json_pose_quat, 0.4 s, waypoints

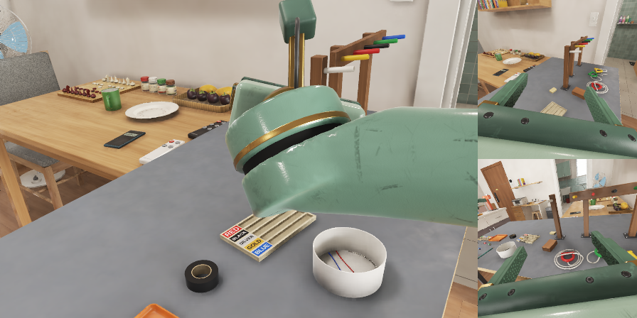R 349 -82 1038, 51 86 -8, 86 -50 5, 110. L 207 514 1108, 92 -37 -12, -39 -89 -24, 96. Camera -185 676 1235, 88 -21 -43, -25 -97 -5
{"right": {"position": [0.349, -0.082, 1.038], "rotation": [0.322, -0.630, -0.380, -0.596], "gripper": 0.110}, "left": {"position": [0.207, 0.514, 1.108], "rotation": [0.048, 0.713, -0.230, 0.661], "gripper": 0.096}}

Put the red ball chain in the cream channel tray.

{"right": {"position": [0.349, -0.082, 1.039]}, "left": {"position": [0.210, 0.484, 1.070], "rotation": [0.049, 0.801, -0.183, 0.567], "gripper": 0.075}}
